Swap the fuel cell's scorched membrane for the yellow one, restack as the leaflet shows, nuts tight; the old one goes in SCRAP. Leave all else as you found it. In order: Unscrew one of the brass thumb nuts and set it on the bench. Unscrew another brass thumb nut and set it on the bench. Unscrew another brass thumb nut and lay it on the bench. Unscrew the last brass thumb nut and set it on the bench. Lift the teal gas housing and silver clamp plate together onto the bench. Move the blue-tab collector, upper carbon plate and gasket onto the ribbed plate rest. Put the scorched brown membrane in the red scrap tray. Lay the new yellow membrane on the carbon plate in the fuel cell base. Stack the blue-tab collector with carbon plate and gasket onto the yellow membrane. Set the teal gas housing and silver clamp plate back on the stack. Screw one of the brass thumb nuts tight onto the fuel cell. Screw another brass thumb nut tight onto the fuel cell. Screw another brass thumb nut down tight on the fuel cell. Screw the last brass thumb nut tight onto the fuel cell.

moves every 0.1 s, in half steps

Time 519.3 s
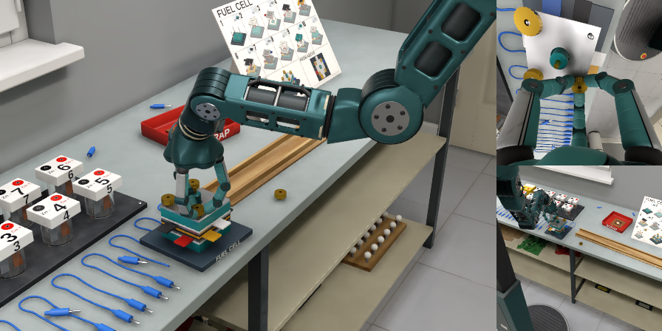C528 R476659509502600497549497413017t500484650i515508650m485509651e549599482

R500498500500612500500t500534475i459476459m542476458
R498498499500610500500t500538470i456475452m545474451
R498498499500610500500t500539468i455474448m546473447
R498498499501612503500i455474449m546474448
R498496499501612503500
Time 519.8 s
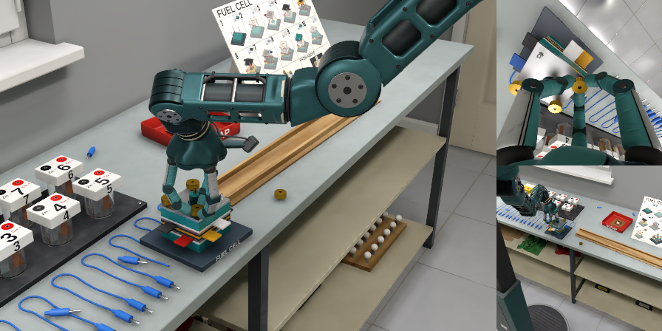C528 R476660509498600497458497409017t500484650i515508650m485508650e532589484

R498496499498610503500
R497496501497610505500
R497496501497610505500
R497496501497612505500
R497496501495612504500
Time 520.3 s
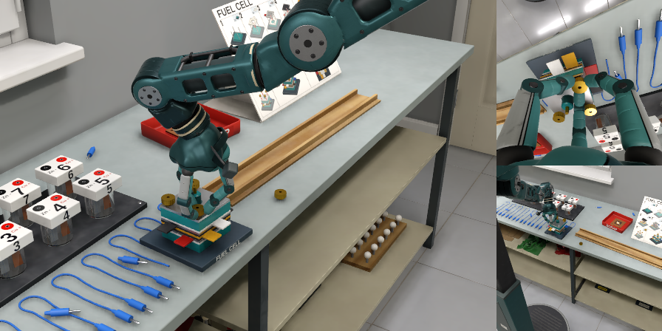C528 R476660509494600502401494491017t500484650i515508650m485508651e521575492

R497496501493612503500
R496496502493612503500
R496496502493612503500
R496496502496612502500
R496496502497612501500
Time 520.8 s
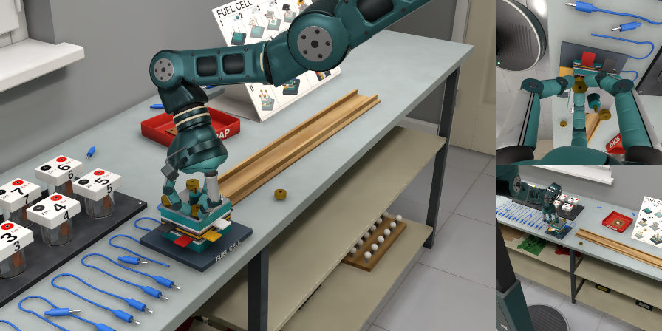C528 R476660509497600504443495582017t500484650i515509650m485508650e527580499

R496496502496612502500
R498496503496614502500
R498496503497614501500
R498496503499612502500
R498496503501612503500
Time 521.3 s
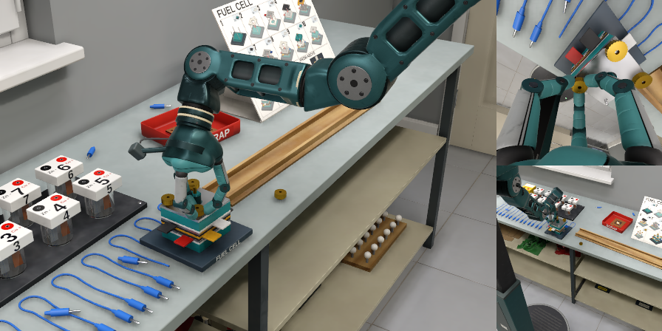C528 R476660509503600503542496591017t500484650i515508650m485508651e543594495

R501496503502614504500
R501496503502614504500
R501498503500610504500
R501496503500592504500
R501496503502572504500
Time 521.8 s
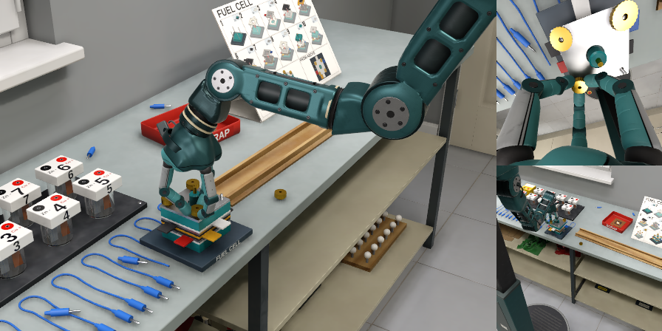C528 R476660509504600500600496504017t500484650i515508650m485508651e553601487

R499496502502542504500
hold
Rt500535474i457476456m544476455
Rt500530480i461479465m540478464
Rt500522488i470484479m530483478
Rt500508496i489494494m512494494
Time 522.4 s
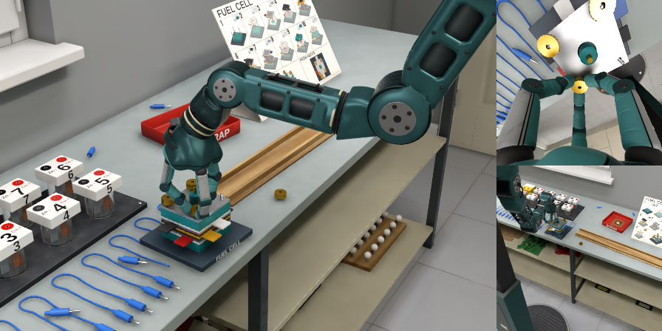C528 R476660509503600500599497485017t500484650i515509651m485509651e554602486

R499496502500500500500t500500499i499500500m501500500
Rt500499500i501500500m500500499
Rt500499499i501500499m499500499
R500490500500494500500t500499499i501501499m500500499
R500480500500484500500t500494500i505503500m496503500
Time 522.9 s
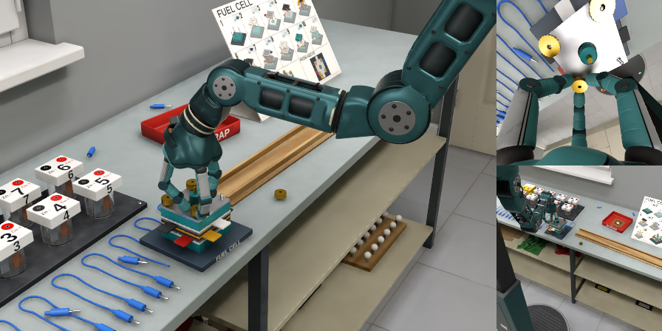C528 R476659510503600500599497486023t500481650i517510651m482510652e554602486

R500480500500464500500t500492501i508504500m493504500
R501488498500442500500t500493502i507504501m493504501
R503494499498418499500t500495502m496502501
R502498501498400499500
R499500502500392500500
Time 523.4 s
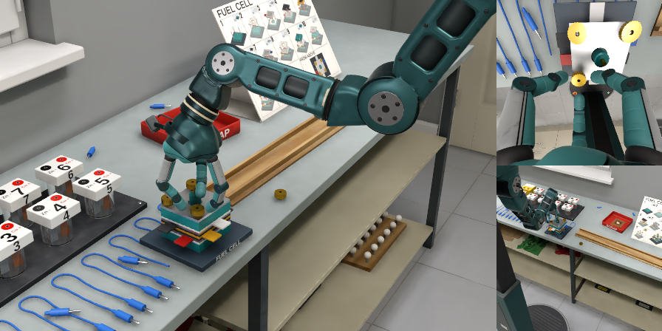C528 R476655509503600501588497547040t500472652i525514652m475514652e550599490

R497500501500390500500i500500501
R497500501500390500500
R499500502500392500500
R500498500499392502500
R500498500499390502500
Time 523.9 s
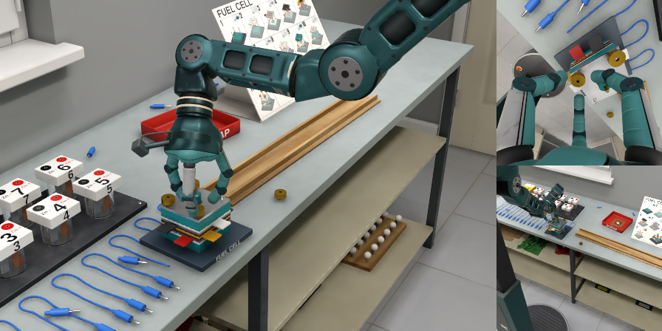C528 R476655510499600503504497600041t500472652i525514653m475514652e536588498

R500500500502390501500
R500500500503392499500
R500498500503392499500
R499498497500390500500
R499500497500390500500
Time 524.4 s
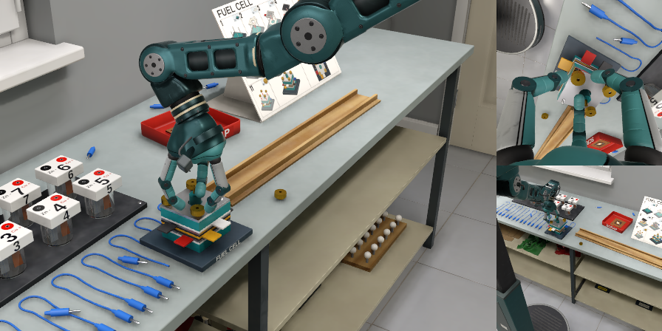C528 R476655510496600502415495553041t500472652i525514653m475514652e522574497

R500498500503390499500
R500500500503390499500
R501500498501392498500
R501500498501390498500
R500500500503390499500
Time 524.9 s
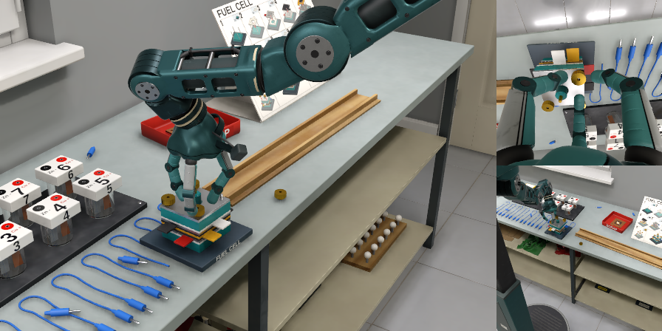C528 R476655509496600498411496454041t500472652i525514653m475514652e525580488

R500500500503392499500
R501500498501392498500
R503502499501390498500
R502502501501390498500
R502500501500390500500
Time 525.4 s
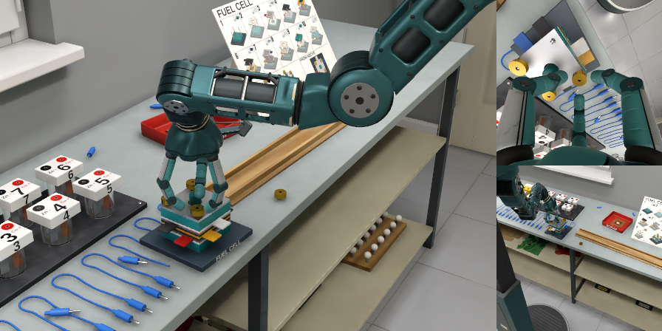C528 R476655509500600497495497400041t500472652i525514653m475514652e540594482

R502500501500392500500
R503500499500392500500
R500500500499394502500
R499500502501410503500
R501500503502430501500
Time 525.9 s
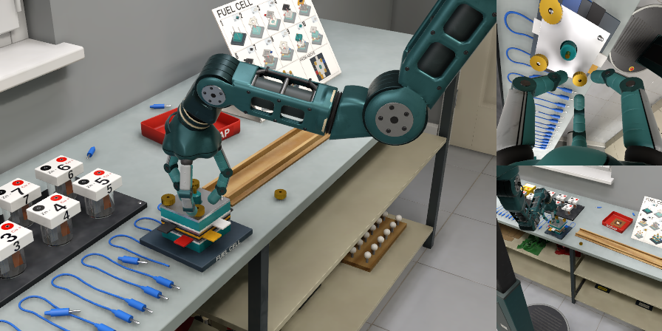C528 R476655509502600498580497440041t500472652i525514653m475514652e552601483

R502500501500460500500
R500500500
hold
R500500500500500500500
hold
R502504501t500503500i497498500m502499500
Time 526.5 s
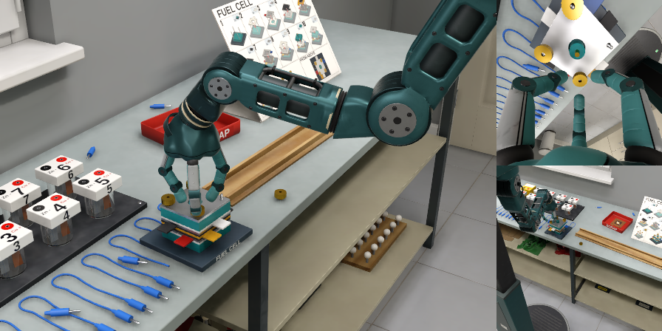C528 R476655510502600499590498455041t500472652i525514653m475514652e553602484

R503518499t500508500i492495500m507496500
R501528498t500512500i490494500m510494500
R500520500t500505498i493496497m507496497
R500506500500506500500t500520490i474485484m526485485
R500500500500528500500t500534476i459476462m540477463
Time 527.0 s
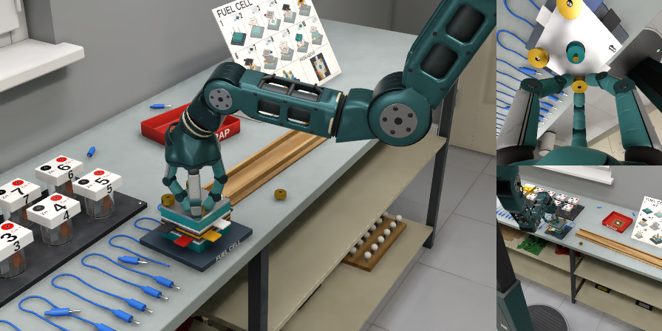C528 R476659509502600499589497454020t500482651i516509651m484509651e554602484

R500500500500556500500t500542467i453473446m547473447
R500498500500582500500i454473448m546473448
R500498500500600500500
R498498499500610500500
R498498499500612500500t500539469
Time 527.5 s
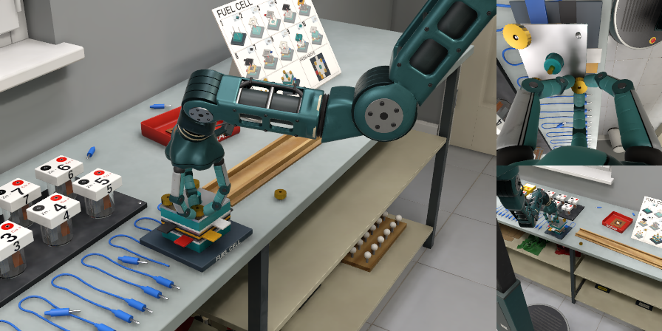C528 R476660509501600497530497405017t500484650i514508651m485509650e546598482

R498498499500610500500
R498498499500610500500
R498498499501612503500
R498498499500612504500
R497498501498610503500
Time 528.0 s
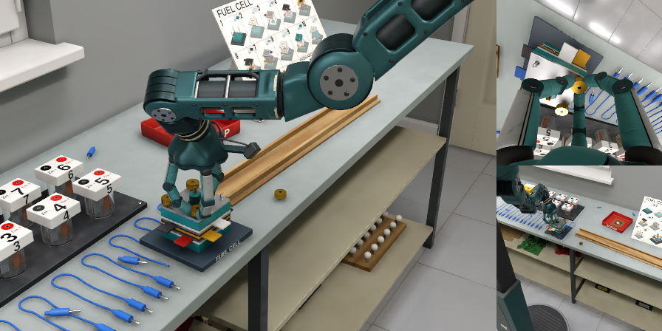C528 R476660509497600499440497420017t500484650i514508651m485509650e530586485

R497498501496610502500
R497496501497612505500
R497496501497612505500
R497496501495612504500
R497498501493612503500
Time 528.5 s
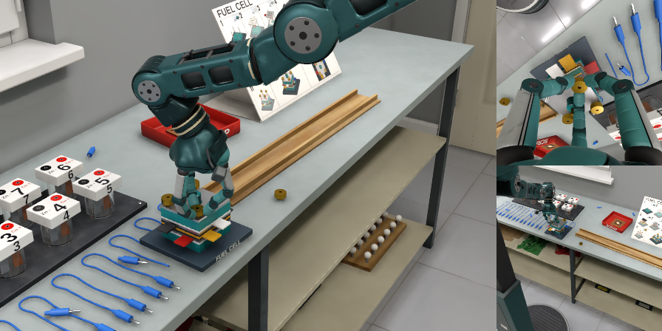C528 R476660509494600503403494522017t500484650i514508651m485509650e520573494

R496498502493612503500
R498498503493612503500
R498496503493612503500
R498496503494612501500
R498498503497612501500
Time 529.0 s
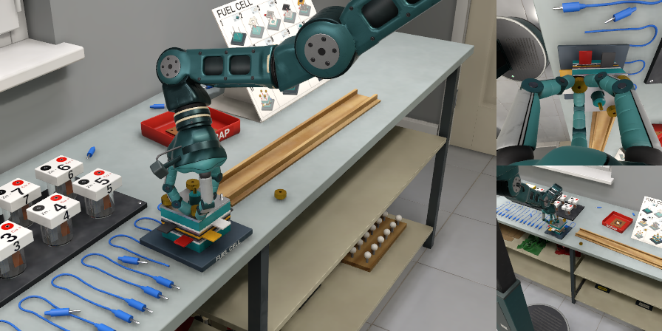C528 R476660509498600504470496595017t500484650i514508651m485509650e530583499

R498498503497612501500
R498496503497614501500
R499496502499614502500
R501498503501612503500
R501496503501612503500
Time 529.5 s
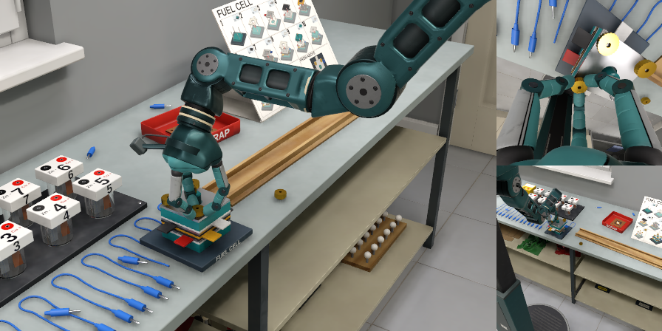C528 R476660509504600502568496573017t500484650i514508651m485509650e546596493

R501496503501612503500
R502498501500610504500i455474446
R501496503500596504500
R499496502500574504500
R500496500501540503500i455474448
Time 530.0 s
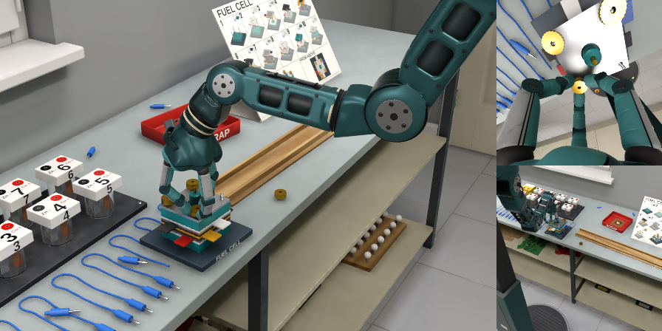C528 R476660509504600500600496497017t500484650i514508651m485509650e554601486

hold
R500496500502502501500
hold
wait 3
R500494500
R500492500
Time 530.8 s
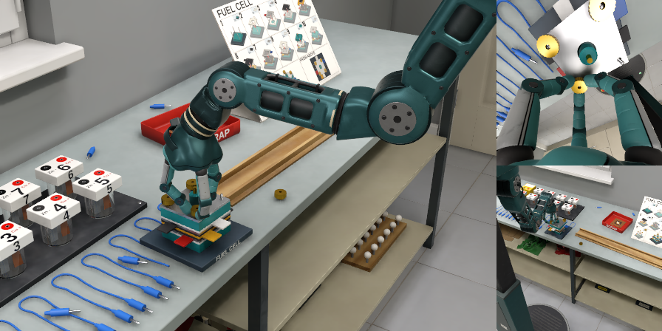C528 R476660509503600500599497485017t500484650i514508651m485509650e554602485

hold
hold
Rt500522487i471483479m529483479
Rt500499500i499500500m501500500
Ri501500500m499500500
R500494500t500499500
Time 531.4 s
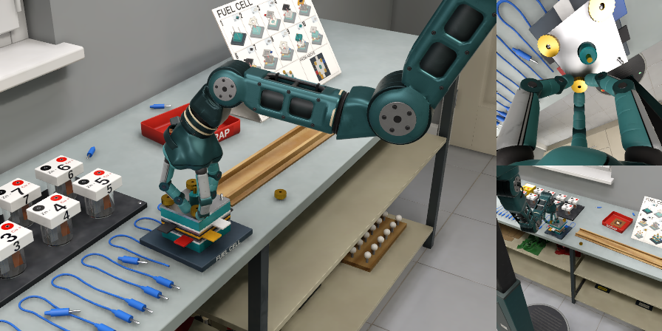C528 R476659509503600500599498485022t500482651i516509652m483510652e554602485

R500488500500494500500t500499500i500500499m500500499
R501482498498484499500t500498500i501500499m499500499
R500482500498464499500t500492501i507504500m494504500
R502488501500442500500t500492501m493504501
R502494501500418500500t500493501i507504501
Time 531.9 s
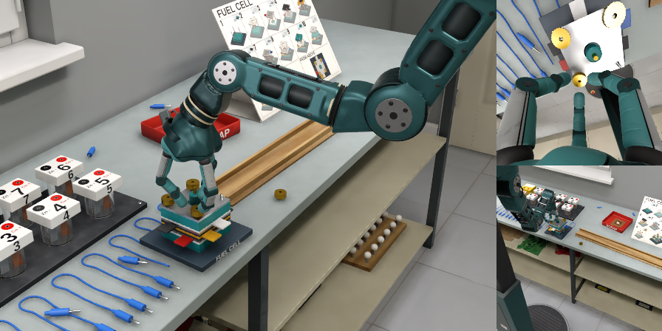C528 R476655509502600501599497512033t500475651i521512652m478512651e553601487

R501498498500400500500m497502501
R500500500500392500500t500498501
R499500502500390500500
R499500502500390500500
R499500502500390500500
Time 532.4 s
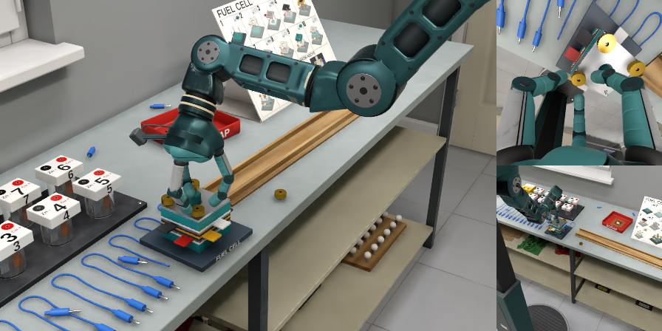C528 R476655509501600503553497585040t500471653i525514652m476514652e543594495

R499500502500390500500
R500498500500392500500
R501498498500392500500
R499500497502392501500
R498500499502390501500
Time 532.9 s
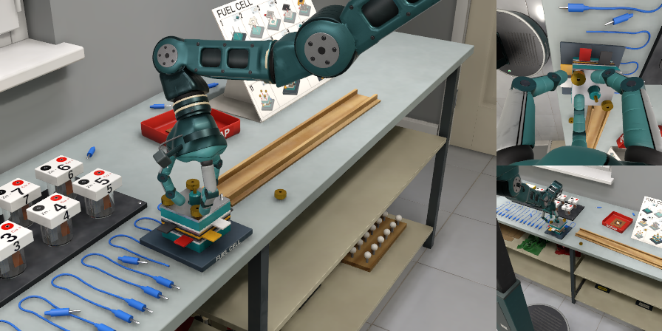C528 R476655510497600503453496588041t500471653i525514652m476514652e527580499

R500498500503390499500
R500498500503392499500
R501500498501390498500
R498500499501390498500
R500500500501392498500
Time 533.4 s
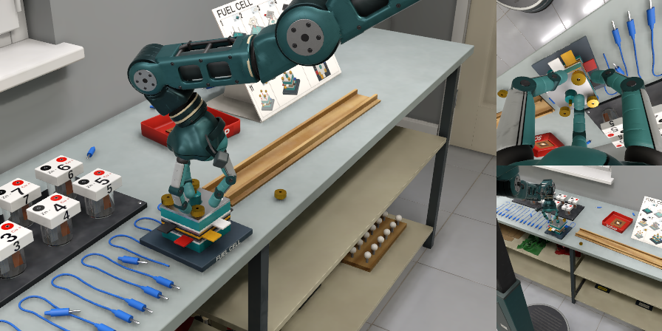C528 R476655509496600500400496504041t500471653i525514652m476514652e521575492

R501500498501390498500
R501500498503390499500
R500500500503392499500
R500500500501390498500
R502500501501390498500
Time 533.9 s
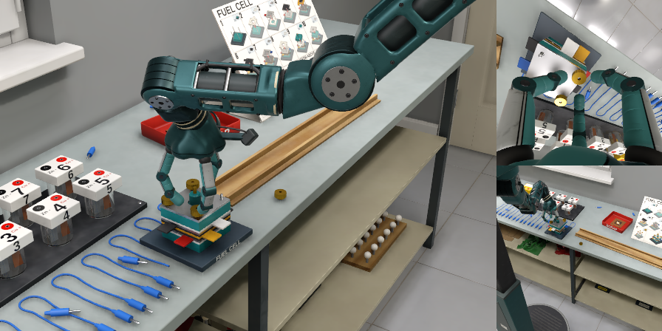C528 R476655509498600497455497411041t500471653i525514652m476514652e533589484

R503500499500392500500
R503500499500390500500
R502502501500390500500
R500502500500390500500
R500500500500394500500
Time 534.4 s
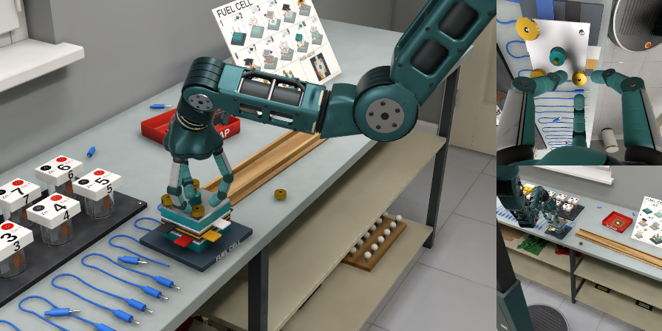C528 R476655509502600497555497416041t500471653i525514652m476514652e549600482

R502500501502410501500
R501500503501430503500
R499500502499462502500
R500500500500488500500
hold
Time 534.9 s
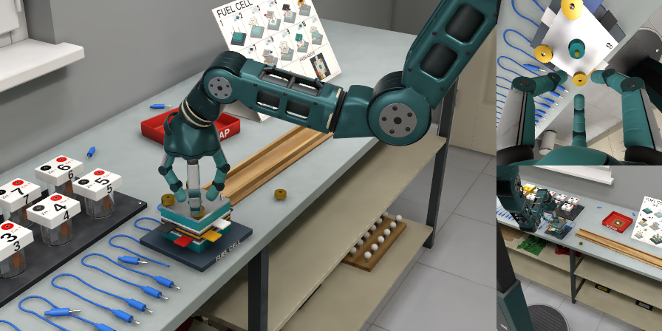C528 R476655510502600499589498455041t500471653i525514652m476514652e553602484

hold
R502500501500500500500
hold
R502508501t500506500i496498500m504497500
R500524500t500512500i491495500m509495500
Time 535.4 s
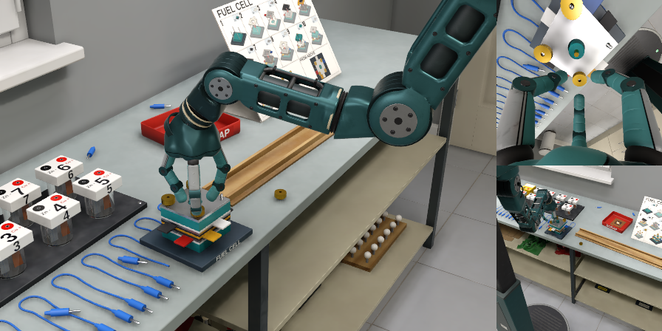C528 R476655509502600499589498455040t500471653i525514652m476514652e554602484

R500526500t500512500i490494500m510494500
R500514500t500505498i494496498m506496498
R500504500500516500500t500519490i477487486m524486485
R503502499498542499500t500531479i464479469m537478468
R501500498498568499500t500529481i466480472m536479470
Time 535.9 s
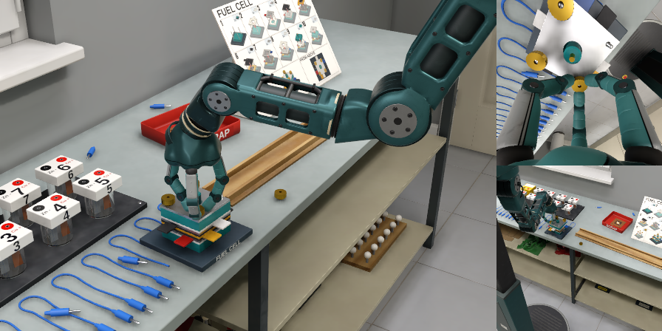C528 R476659509502600498582497442018t500483651i515509651m485509651e553601483

R500498500501592498500t500532478i463479468m538478466
R501498498501608498500t500535474i460477461m541476459
R501498498500612500500t500538469i457475453m544474451
R501498498500610500500t500540467i456474450m545474448
R501498498500612500500t500539468
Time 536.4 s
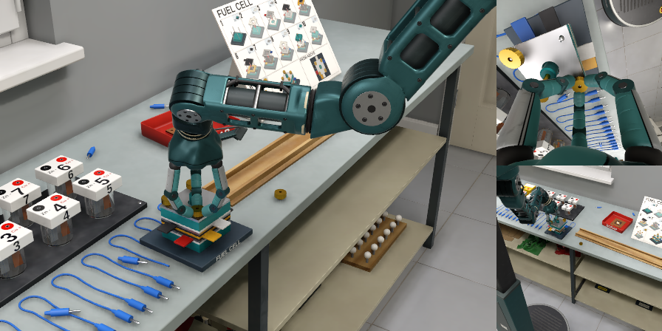C528 R476659510500600496509496400017t500484650i515509650m485509651e541595482

R499496497502610501500
R498496499501610503500
R498496499498612503500
R498496499498610503500
R498496499498610503500
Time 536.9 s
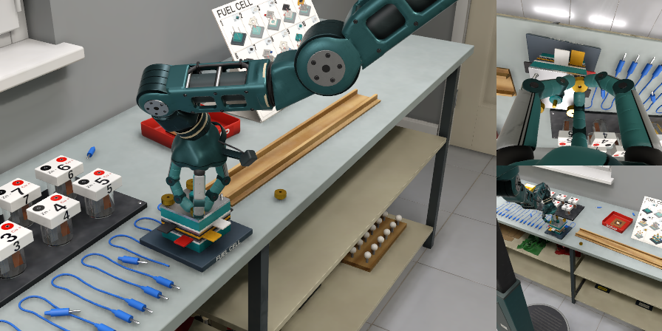C528 R476659509495600499418496443017t500484650i515509650m485509651e526582488

R498496499497610505500
R497496501495610504500
R497496501495612504500
R497496501496612502500
R496496502494612501500
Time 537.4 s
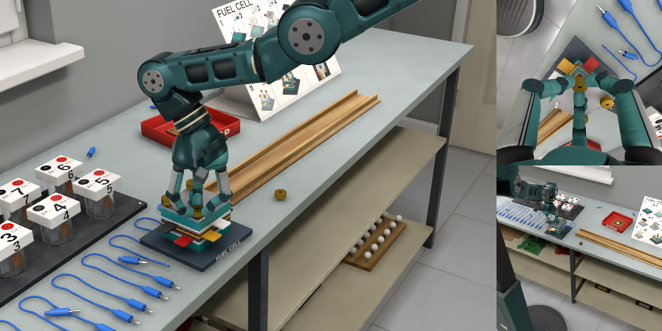C528 R476659509494600503410493542017t500485650i515509650m485509651e522575496

R496496502494610501500
R496496502496610500500
R498496503497612501500
R498496503497612501500
R498496503498610499500
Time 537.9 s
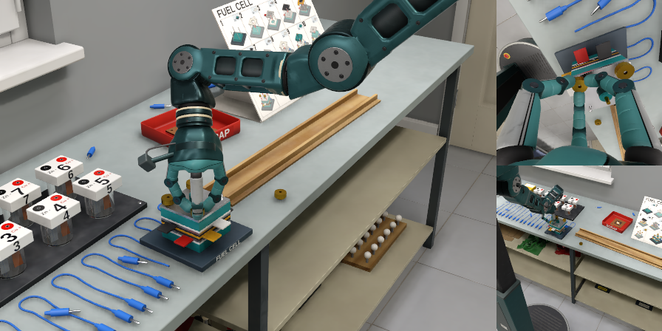C528 R476659509500600503502497600017t500484650i515509650m485509651e536588498

R498496503500610500500
R500496504502612501500
R501496503501612503500
R501496503502612501500
R503498502502612501500
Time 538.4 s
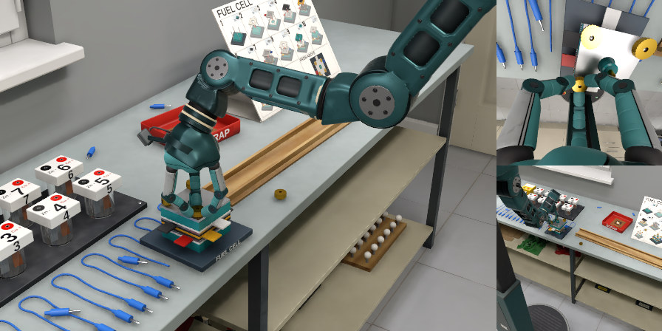C528 R476659509504600501588496548017t500485650i515509650m485509651e550599491

R502496501501602503500
R502496501502582501500
R502496501502556501500
Rt500537472i457475454m544474451
R500496500502506501500t500533477i461477462m541476459
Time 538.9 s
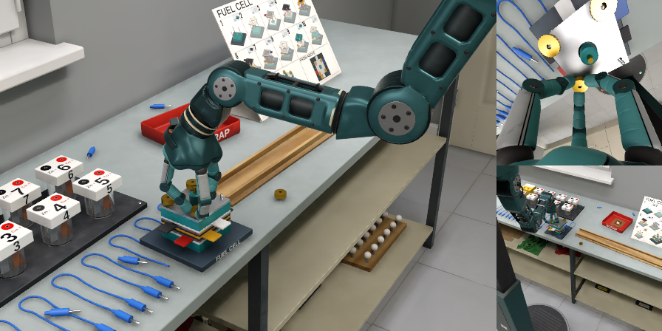C528 R476659509502600499599497486017t500485650i515509650m485509651e554602486

Rt500528482i465480470m536478467
hold
Rt500515492i480489488m521487487
Rt500501500i499500500m501500500
Rt500499500i501500500m499500500
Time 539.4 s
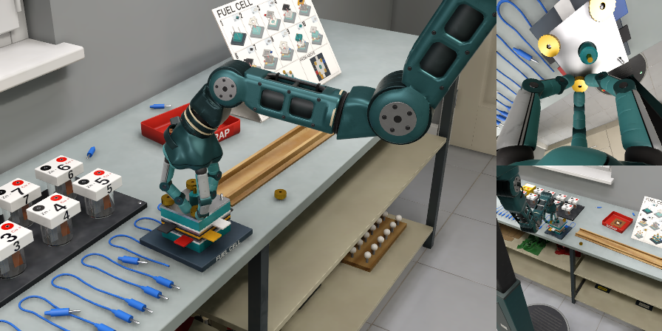C528 R476659509502600500599498485021t500483651i516509651m483510652e554602485

R502498501t500499499
R502494501501496498500t500499499i500500499m500500499
R502486501501490498500t500498499i501501499m499501499
R500480500500476500500t500492501i507504501m494504500
R501484498498454499500m493504501
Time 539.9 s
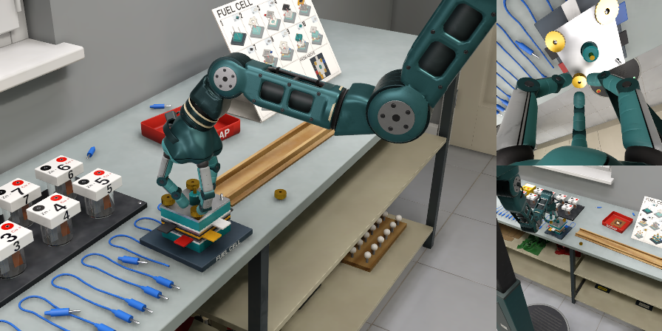C528 R476656509502600500600498494027t500479651i519511651m481511651e554602486

R503490499498430499500t500493501
R502496501500408500500t500496501i503502501
R499498502500394500500
R497500501500390500500
R499500502500390500500
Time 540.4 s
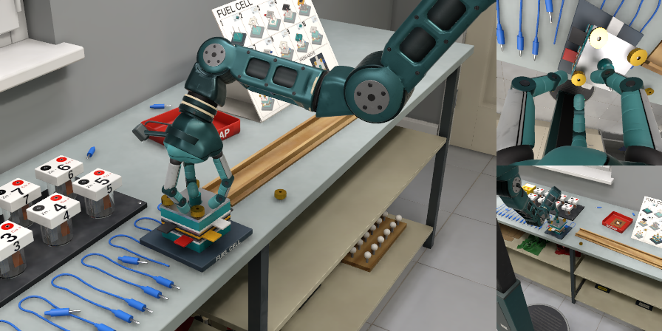C528 R476655509502600503561497579040t500471652i524514652m476514652e547597493

R499500502500392500500
R500498500500392500500
R500498500500390500500
R500500500500390500500
R498500499500390500500
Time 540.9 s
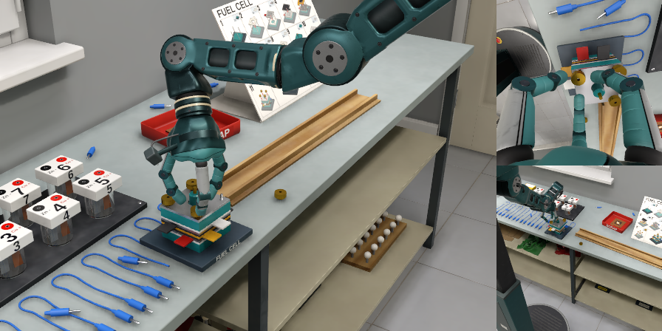C528 R476655510498600503463496593040t500471652i524514652m476514652e532584499

R498500499502390501500
R500498500502392501500
R501498498503390499500
R501498498501390498500
R501500498501390498500
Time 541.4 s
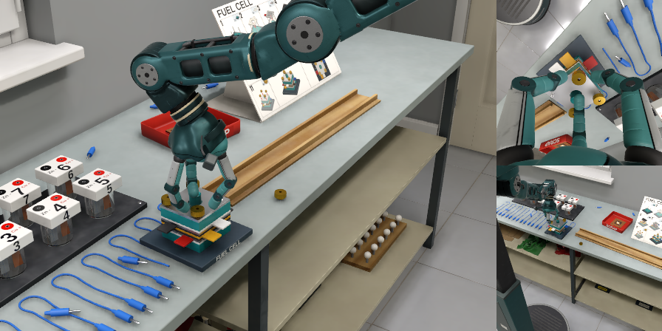C528 R476655510495600500401495514040t500471652i524514652m476514652e521574495

R498500499503390499500
R500500500503392499500
R500500500501390498500
R500500500501390498500
R500500500501390498500
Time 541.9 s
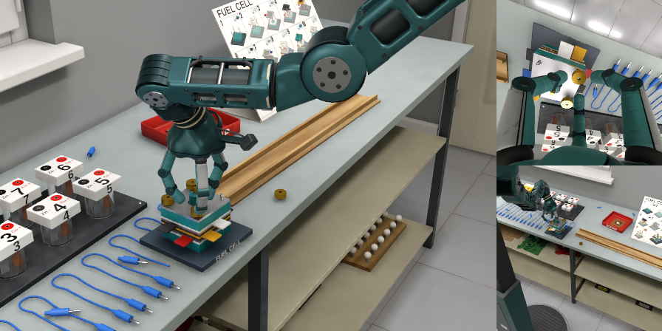C528 R476655509497600497438496422040t500471652i524514652m476514652e529585486

R503502499501390498500
R503502499501392498500
R501500498500392500500
R500500500500390500500
R502500501500390500500
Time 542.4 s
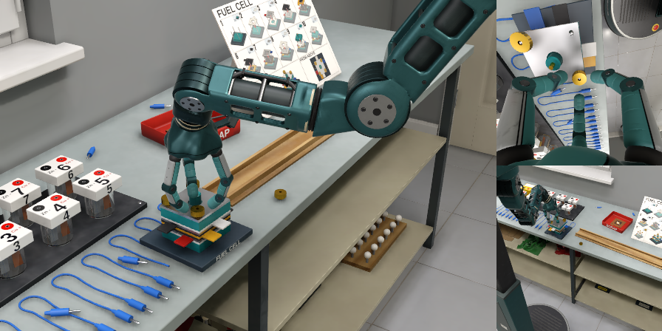C528 R476655509502600497536497407040t500471652i524514652m476514652e544597482

R502500501499390502500
R502500501499402502500
R502500501502418501500
R500500500502444501500
R499500502
